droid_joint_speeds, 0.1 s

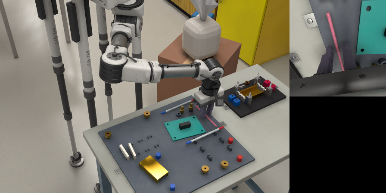R joints 56 97 -97 118 93 -81 76, 671 18 14, 0 0 -100, -25 -97 0, 20. Torso joints 663. Base. Camera 1258 -885 1038, -54 52 -66, 70 72 0

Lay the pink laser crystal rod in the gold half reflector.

[0.01, 0.00, 0.00, 0.01, -0.01, 0.00, 0.00, 0.84, 0.000, 0.000, 0.000, 0.00]
